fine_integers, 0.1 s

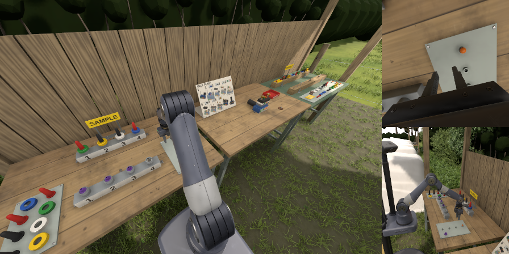R 588 -86 932, 0 0 -100, 1 -100 0, 35. Base. Camera 12 108 1579, 62 -41 -67, -55 -84 0
58837,-8575,93247,-31387,-120,25,3548,0,0,0

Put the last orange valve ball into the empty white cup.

60497,-11854,92162,-31424,-103,-15,3548,-10,-7,-4
